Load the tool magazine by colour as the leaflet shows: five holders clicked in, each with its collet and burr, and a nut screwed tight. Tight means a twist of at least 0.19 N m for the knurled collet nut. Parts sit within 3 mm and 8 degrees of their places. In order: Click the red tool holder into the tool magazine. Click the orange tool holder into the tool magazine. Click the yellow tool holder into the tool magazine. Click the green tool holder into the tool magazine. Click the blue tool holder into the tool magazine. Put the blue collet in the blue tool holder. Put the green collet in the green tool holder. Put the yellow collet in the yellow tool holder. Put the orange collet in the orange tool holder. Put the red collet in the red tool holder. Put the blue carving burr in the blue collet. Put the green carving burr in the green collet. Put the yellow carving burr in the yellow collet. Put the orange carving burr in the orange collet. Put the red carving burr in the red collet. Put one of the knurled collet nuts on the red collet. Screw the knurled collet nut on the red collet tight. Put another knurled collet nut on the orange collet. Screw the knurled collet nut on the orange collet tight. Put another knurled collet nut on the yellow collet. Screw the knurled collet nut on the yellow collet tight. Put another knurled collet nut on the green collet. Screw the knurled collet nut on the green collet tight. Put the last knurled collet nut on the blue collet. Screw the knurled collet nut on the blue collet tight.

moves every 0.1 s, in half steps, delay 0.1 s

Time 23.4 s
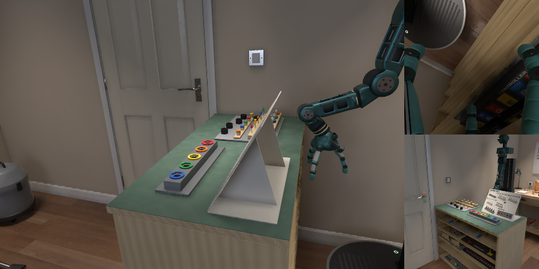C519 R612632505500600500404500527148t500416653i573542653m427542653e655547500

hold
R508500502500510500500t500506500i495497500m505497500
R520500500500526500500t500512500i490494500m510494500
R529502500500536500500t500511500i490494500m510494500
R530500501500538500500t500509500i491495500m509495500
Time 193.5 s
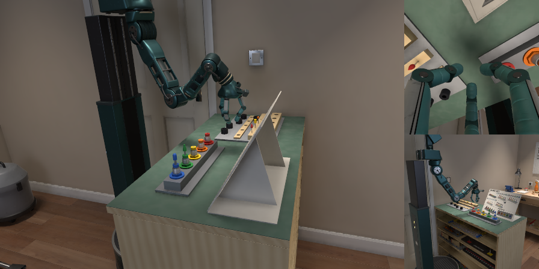C519 R526582535499600500401499489031t500476652i520512652m479512652e467563568

R564514581501502498500
R564514581501504498500
R565512583
R563512583
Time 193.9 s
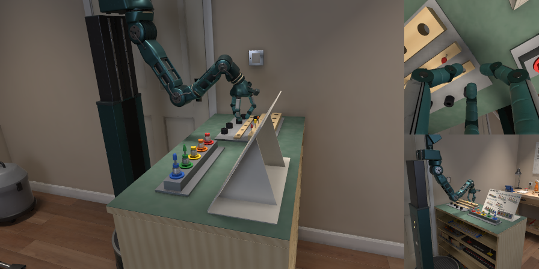C519 R540586553500600500400500491031t500476652i520512652m479512652e473563576

R562514580500502500500
R559514576
R550510563
R535508547499502497500
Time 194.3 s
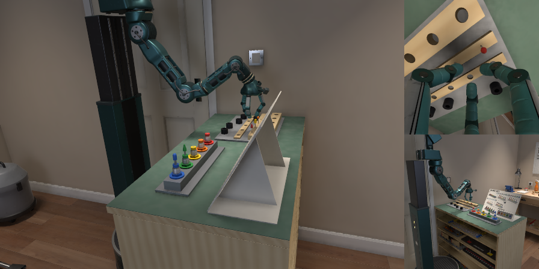C519 R554588570499600500400499493031t500476652i520512652m479512652e480560584

R519504525
R506500507501500498500
R500498500
hold
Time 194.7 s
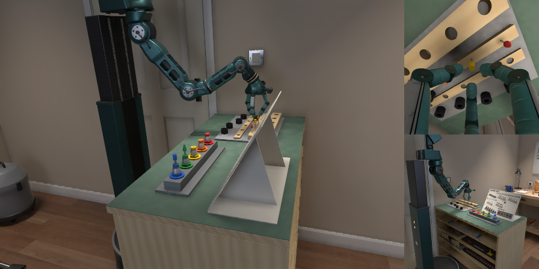C519 R559589576500600499400500494031t500476652i520512652m479512652e482559587

R500504500t500502500i499499500m502499500
R500518500t500504500i497498500m504498500
R497532501t500504500
R497536501t500504500i497498500m504498500
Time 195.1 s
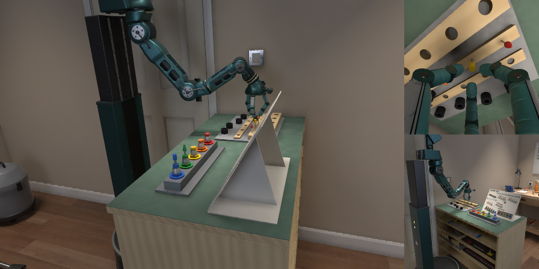C519 R559591576500600500400500493028t500478652i519511652m481511652e482559587

R500532500t500504500i497498500m504498500
R500526500t500504500i497498500m504498500
R498518499t500504500i496498500m504498500
Rt500504500i496498500m504498500
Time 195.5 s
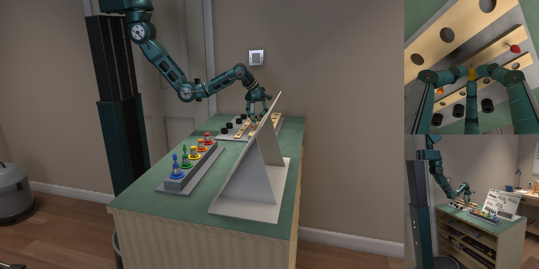C519 R558598576500600500400500493018t500483652i516509652m485509652e479561587

R500502500t500504500i496498500m504498500
Rt500504500i496498500m504497500
Rt500505500i496498500m505497500
Rt500502499i497498498m504498498
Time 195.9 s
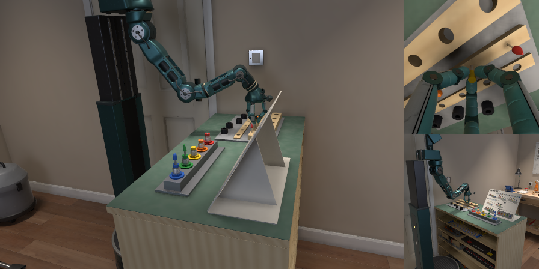C519 R558599576500600500400500493010t500487653i512507653m489506653e479561587

Rt500507496i490494494m510494493
Rt500511493i485491490m515491489
Rt500512493i485491490m516491489
R500496500
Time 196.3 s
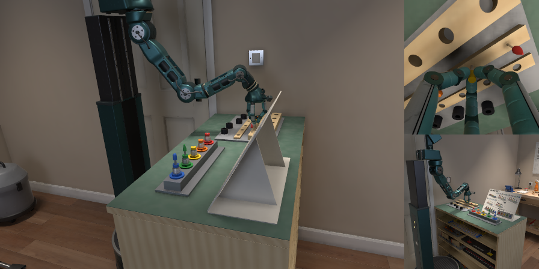C519 R558599576500600500400500493007t500489652i511506652m490506652e479561587

R500482500m515492491
R498466499
R495456496
R486454487
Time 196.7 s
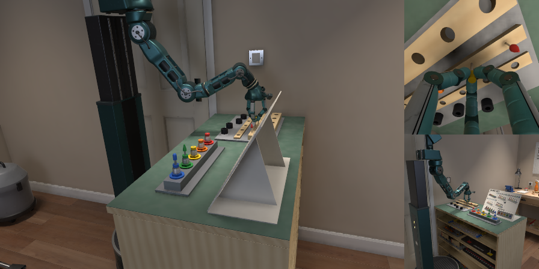C519 R558595576500600500400500493006t500489652i511506652m491505652e480561587

R467454467500502500500
R448458447500504500500
R432468433
R426476423501502503500
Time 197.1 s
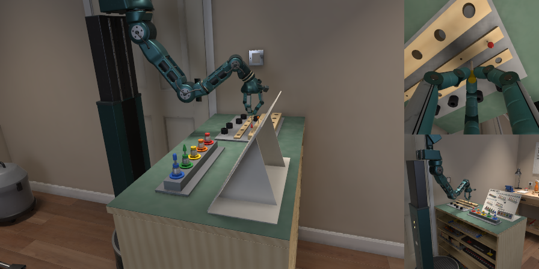C519 R552586570501600500400501495006t500489652i511506652m490505652e478561584

R426482419501504503500
R428486418
R431486417500504500500
R429488416499504502500
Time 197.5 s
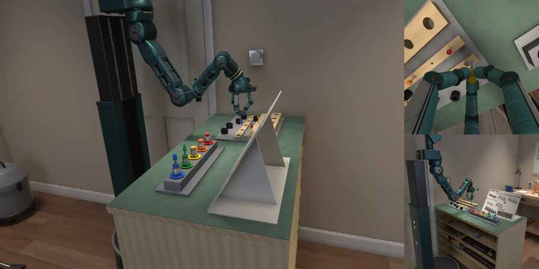C519 R536581553500600500400500497006t500489652i511506652m490505652e471563577

R430488414499504502500
R430488414
R430488414500504500500
R432488415
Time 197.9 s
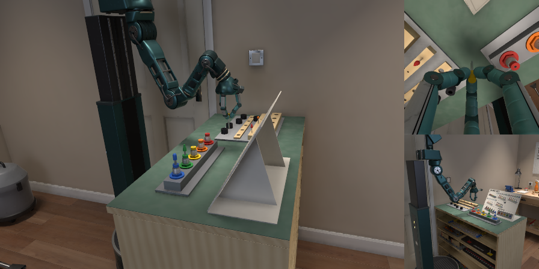C519 R521579535501600500400501500006t500489652i511506652m490505652e465564568

R432488415499504502500
R429488416501504503500
R429488416
R430490414500504500500
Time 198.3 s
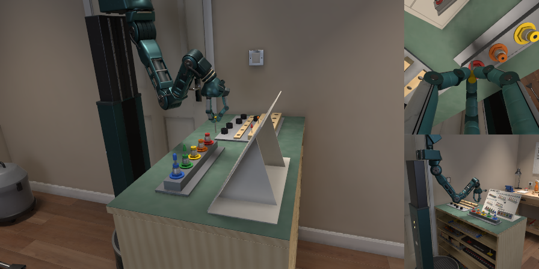C519 R506576517500600500400500502006t500489652i511506652m490505652e459562558

R431492417
R435496421497504501500
R447502435
R459506450500502500500
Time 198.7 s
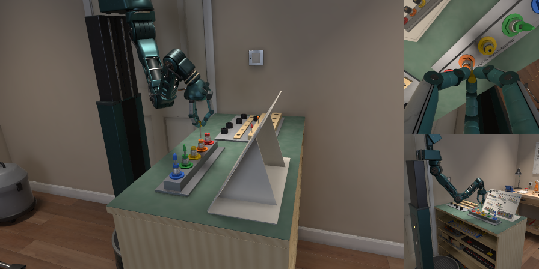C519 R491575500500600500400500505006t500489652i511506652m490505652e453558548

R478504472500502500500
hold
hold
hold
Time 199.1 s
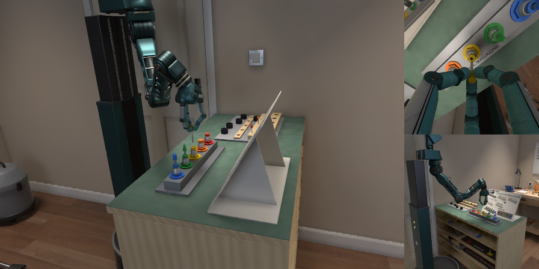C519 R486575492500600500400500506006t500489652i511506652m490505652e450556545

hold
R499508502499500502500
R501518503
R501522503
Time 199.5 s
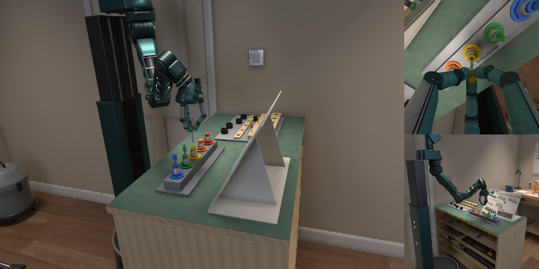C519 R486576493500600500400500506006t500489652i511506652m490505652e450556545

R502518501
R500516500
R500516500
R500518500
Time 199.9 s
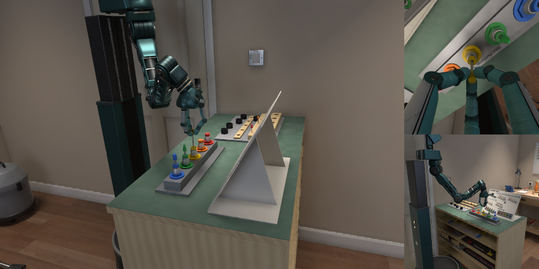C519 R486580493499600500400499506006t500489652i511506652m490505652e450557547

R500520500
R500522500
R499522502
R499520502
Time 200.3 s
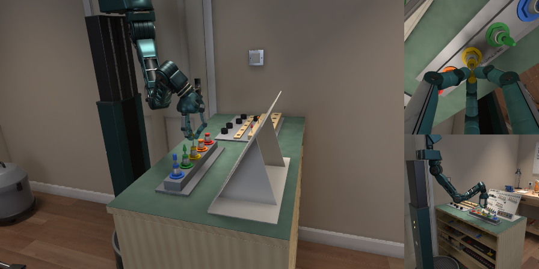C519 R486584493499600500400499506006t500489652i511506652m490505652e449559548

R500518500
hold
hold
hold
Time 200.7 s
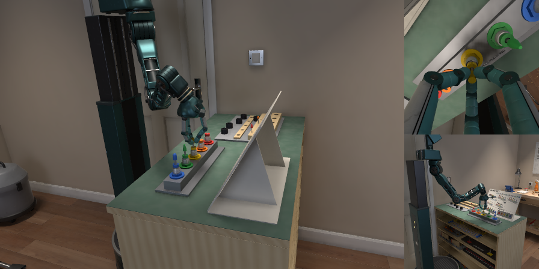C519 R486588493499600500400499506006t500489652i511506651m490505652e449560550

Rt500508496i489493494m511494494
R500498500t500503499i496498498m504498498
R500496500t500499500i501500500m499500500
R500490500t500499500
R502472501t500498500i501501500m499501500
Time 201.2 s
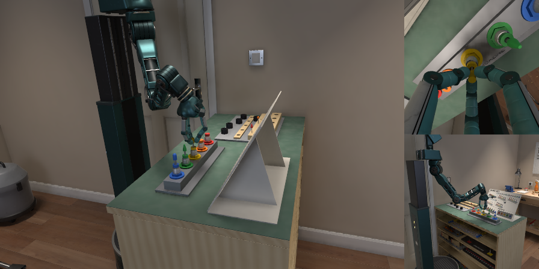C519 R486587493499600500400499506010t500487652i512507652m489506652e449560550

R505456504t500498499i502501499m498501499
R516454518500498500500t500494500i505503500m494503500
R529464538t500491500i508505500m491505500
R547476560500496500500t500492501
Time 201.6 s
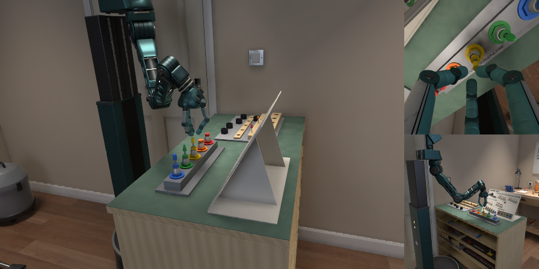C519 R488579496500600499400500505018t500483652i515509652m486508652e450558548

R561488577500494500500
R567498587502494501500t500498500
R567506589502494501500
R567510587501494498500t500499500
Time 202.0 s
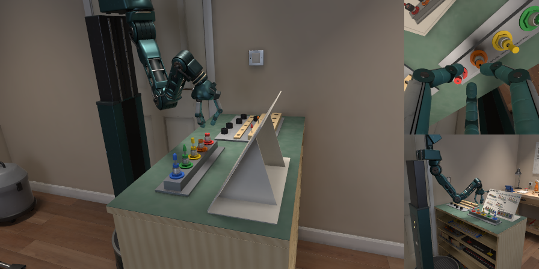C519 R501577512499600499400499502031t500476652i521512652m480512652e456561555

R567512587501494498500
R567514587502494501500
R567516587500494500500
R568518585501494498500
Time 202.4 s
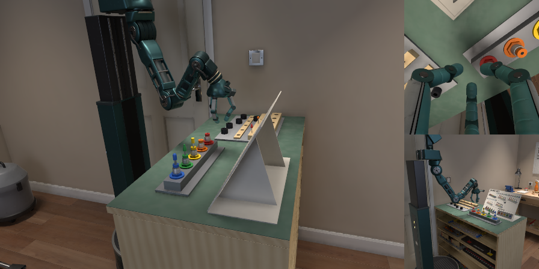C519 R515580530499600500400499497031t500476652i521512652m479512652e462564565

R566516584501494498500
R566516586500494500500
R566516586500494500500
R567514587501492498500
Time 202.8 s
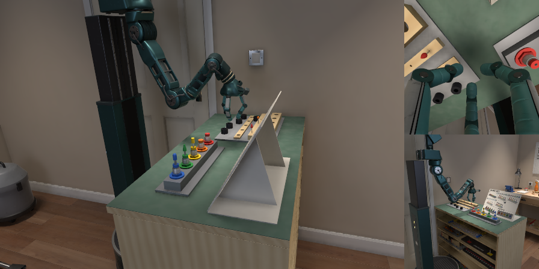C519 R530583548499600499400499493032t500476652i521512652m479512652e467565574

R567514587501492498500
R567514587501494498500
R568514585501494498500
R568514585501494498500
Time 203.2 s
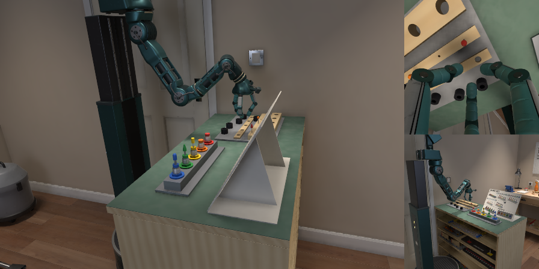C519 R544586567499600500401499488032t500476652i521512652m479512652e473564582

R566516586501494498500
R565514583501494498500
R562512580501494498500
R553510567
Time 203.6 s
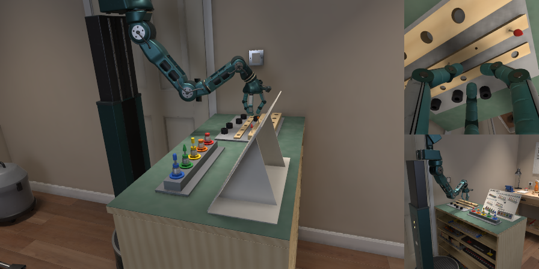C519 R558590585499600500401499483032t500476652i521512652m479512652e481560589

R538508551501498498500
R520504527501498498500
hold
hold
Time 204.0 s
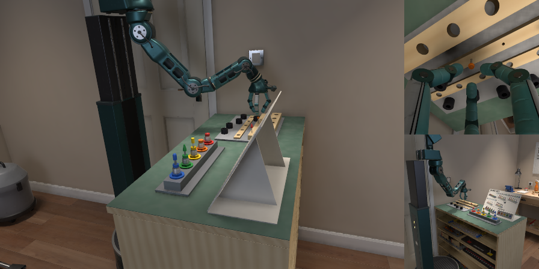C519 R565591594499600500402499482032t500476652i521512652m479512652e486556594

hold
hold
hold
R502514501t500505500i497498500m504498500
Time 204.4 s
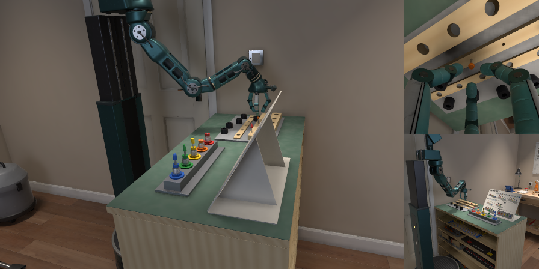C519 R565591594500600500402500481032t500476652i521512652m479512652e486557594

R502528501
R500534500t500505500m504498500
R500530500498500499500t500505500i497498500m504498500
R500524500t500505500i497498500m504498500
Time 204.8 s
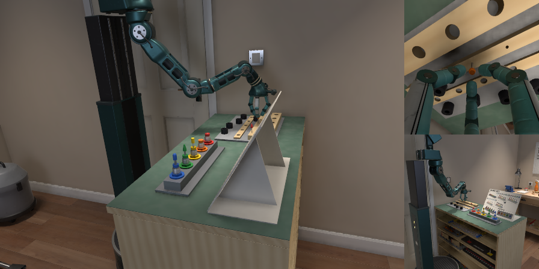C519 R566596594500600500402500481023t500481652i518511652m483510652e485557594

R500516500t500505500i497498500m504498500
Rt500505500i497498500m504498500
R498502499t500505500i497498500m504498500
Rt500505500i497498500m504498500
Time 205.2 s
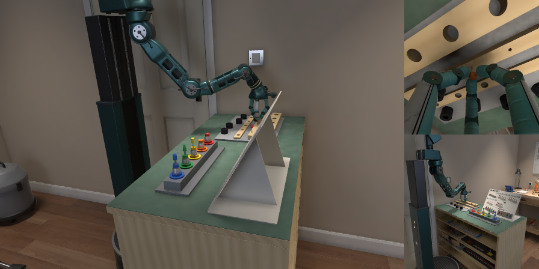C519 R566599594500600500402500481012t500488653i515508652m488507652e484558594

Rt500501500i496498500m502499500
Rt500503498i497498498m504498497
Rt500508496i491495495m510494494
Rt500510495i489494494m512493493
hold
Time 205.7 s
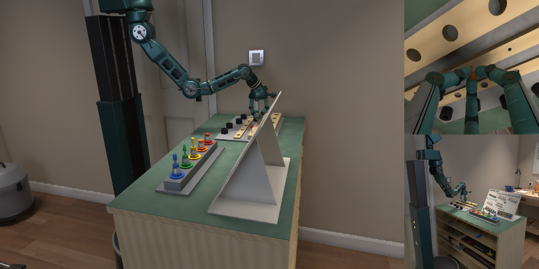C519 R565599594500600500402500481009t500490652i513507652m489506652e484558594

R500496500i490494494
R500482500
R501466498
R496454494
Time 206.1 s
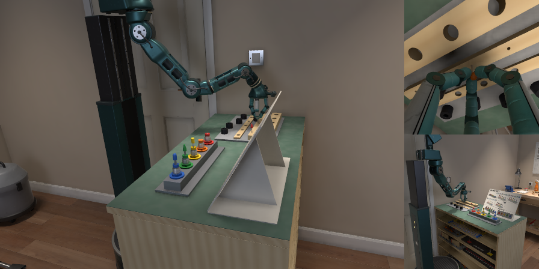C519 R565597594500600500402500481008t500490652i513507652m490506652e484558594

R488452488501502503500
R470456466501504503500
R452460442500506500500
R436468425500510500500t500509495i489494494
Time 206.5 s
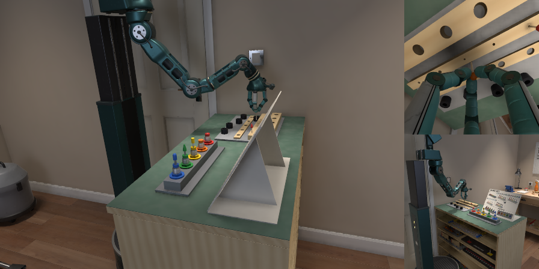C519 R561587589500600500401500483008t500490652i513507652m490506652e485557592

R430474418500510500500t500510494i487493493m513492492
R426482417499510502500t500511494i486492492m515492491
R427486415499510502500t500511494i485491491m515491490
R429488416501510503500
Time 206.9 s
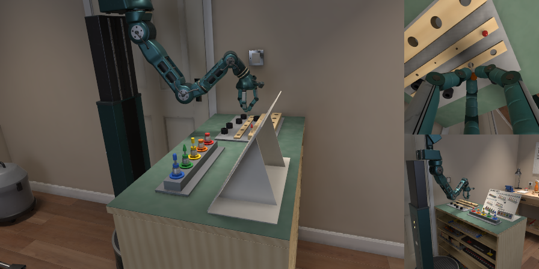C519 R546582572501600500400501491007t500491652i513507652m490506652e477562585

R429488416499510502500
R426488417499510502500
R426488417499510502500
R426490417499510502500
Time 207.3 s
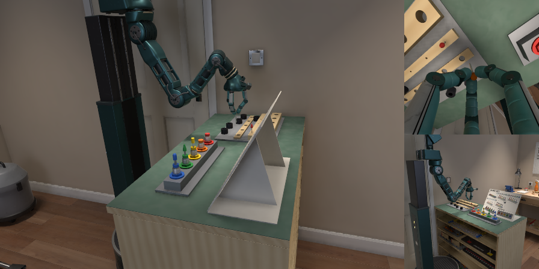C519 R531579554501600500400500498007t500491652i513507652m490506651e470565578

R429490416499510502500
R429488416499512502500
R429486416500512500500
R428488418500510500500
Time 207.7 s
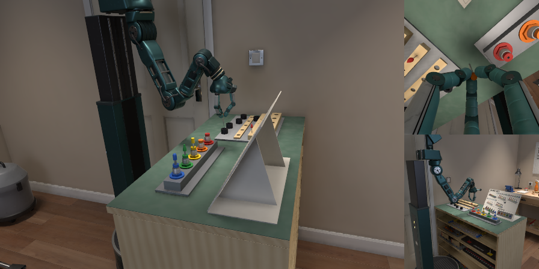C519 R515577536500600500400500506007t500491652i513507652m490506651e463565570

R428488418499510502500m514492492
R430492418501510503500
R433498422499510502500
R445504434500508500500
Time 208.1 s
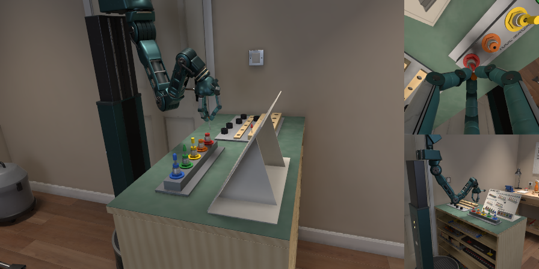C519 R500575519500600500401500514007t500491652i513507652m490506651e457564561

R459506452500506500500
R477504474
hold
hold
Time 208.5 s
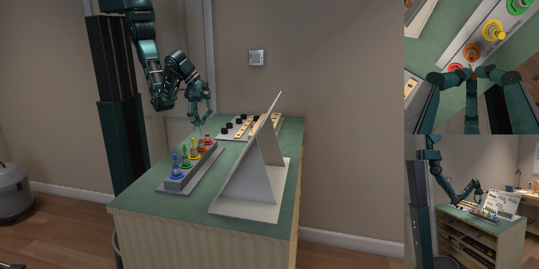C519 R493576510500600500401500517007t500491652i513507652m490506651e453563557

hold
hold
R502500501492500507500
R505502503484500515500
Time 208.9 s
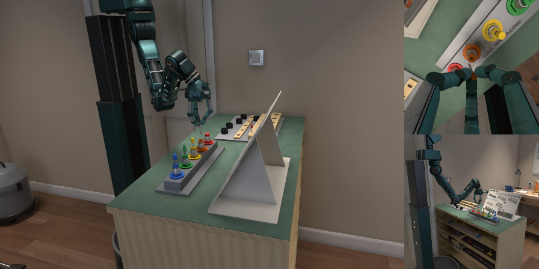C519 R493576510499600499401500517007t500491652i513507652m490506651e453563557

R507502503481500517500
R506502505483500516500
R503500504490500511500
hold
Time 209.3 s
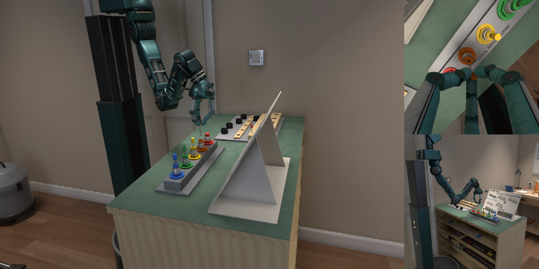C519 R494576511488598487402490518007t500491652i513507652m490506651e456564560

hold
hold
R502510501i484491490m514493492
R502518501m514493492
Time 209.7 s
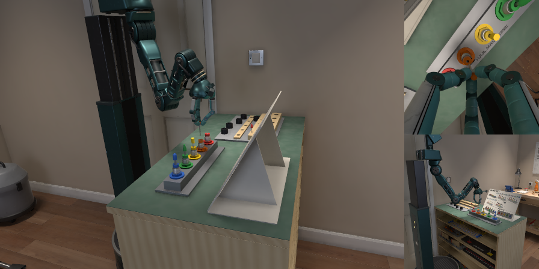C519 R493576510487598487402489518007t500491652i513507652m490506651e457564560

R500520500m514493492
R500516500t500509496i486492492m512495494
R500516500t500507496i489493493m510496495
R500516500m510496495
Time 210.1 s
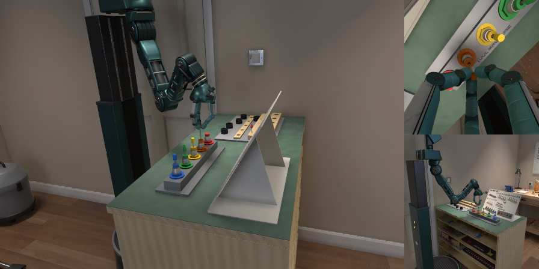C519 R494580511487598487402489518007t500491652i513507652m490506652e456565562

R500518500m510496495
R500520500m510496495
R500522500m510496495
R500524500m510496495
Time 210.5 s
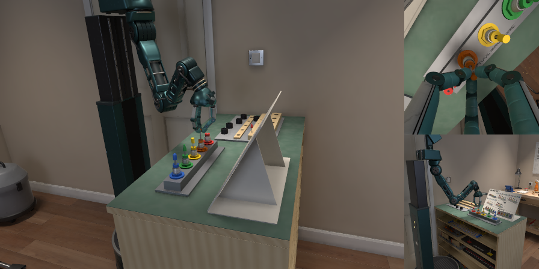C519 R494585511487598487402489518007t500491652i513507651m490506652e455566564

R500522500m510496495
R500516500m510496495
R500510500m510496495
Rm510496495
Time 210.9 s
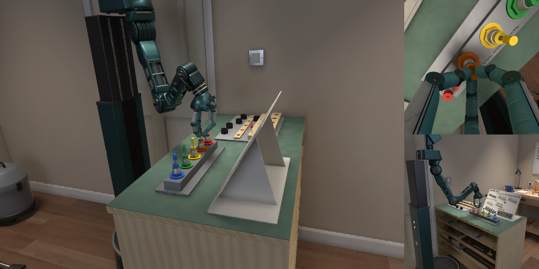C519 R494589511487598487402489518007t500491651i513507651m490506652e453567566

Rt500507497m510496495
Rm510496495
R500500500t500505498i491495496m508497497
R500498500t500502499i497498499m503499499
R500496500t500500499i501500500m499500500
R500496500t500499500
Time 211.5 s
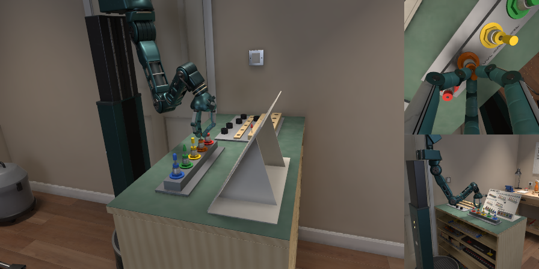C519 R494588511487598487402489518008t500490652i514508652m490506652e453567566

R500492500t500498499i501501499m498501499
R502476501t500498500i502501500
R505462503501500498500t500493500i505503500m494503500
R520462514504500495500t500489501i508505501m492505501
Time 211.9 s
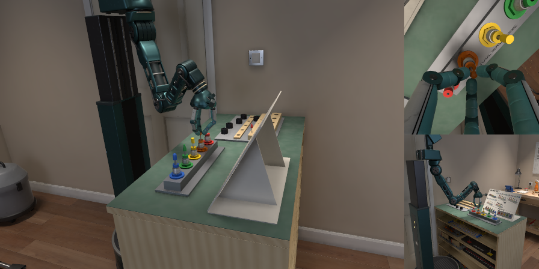C519 R494585511487598487402490518013t500488651i516509652m488507651e454567565

R536470528508498493500t500490501i506503501
R557480544511496492500i502501501
R570490557511498492500t500497500m498501500
R576504564509498491500
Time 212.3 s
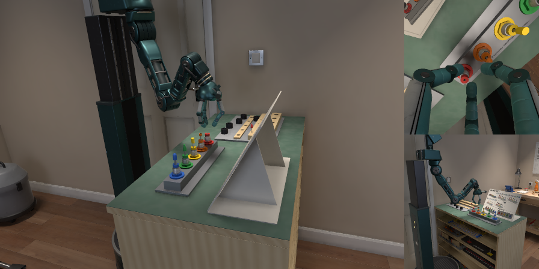C519 R503579518492599493401494516031t500477653i522513653m480511652e458565563

R576512564510496489500
R576516564509496491500
R576518564508498493500
R576518564504498495500
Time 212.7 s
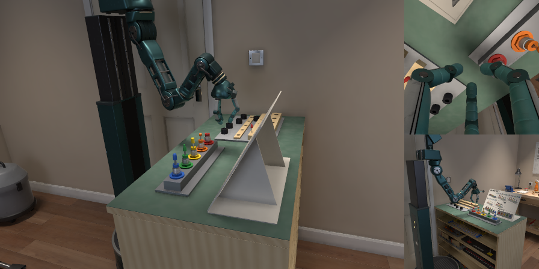C519 R520582532499600499401499513032t500476652i521512653m480512652e463565568

R576516564501496498500
R578516565m499500500
R578516565501496498500
R574516564501496498500
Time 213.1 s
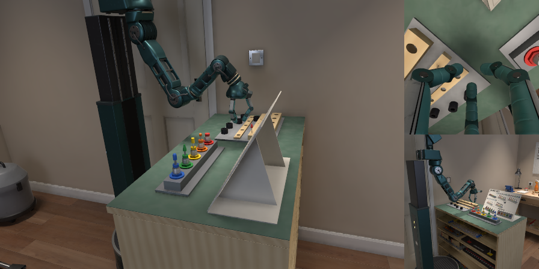C519 R536586545499600500401499511032t500476652i521512653m479512652e470564574

R569514559501496498500
R558512550
R542510537498498499500
R524504520
